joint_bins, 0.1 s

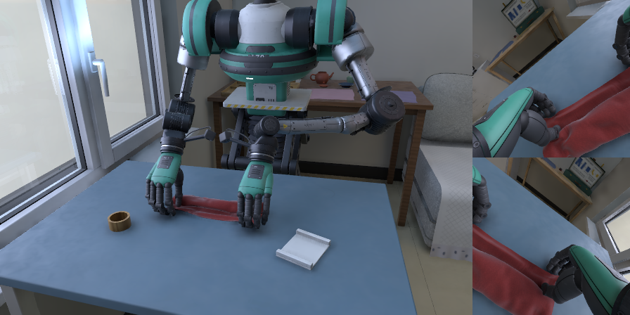R joints 10 17 -21 110 4 -72 28, 482 -136 15, -1 5 -100, 100 0 -1, 27, tips 15 26 124, 21 68 126, 4 68 125, -13 68 121, -28 70 109. L joints 39 32 -62 105 12 -74 64, 483 64 14, 0 -3 -100, -100 -1 0, 27, tips 15 -26 124, 21 -68 125, 4 -68 125, -13 -68 122, -28 -70 109. Torso joints 263. Base. Camera 1180 264 478, -88 -29 -39, -30 95 -3

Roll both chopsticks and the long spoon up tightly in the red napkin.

128 128 128 129 128 127 128 64 128 130 128 128 124 128 128 126 129 128 126 128 128 125 128 128 128 128 128 128 128 128 66 128 127 128 129 130 128 128 130 128 128 131 128 128 130 128 128 128 128 128
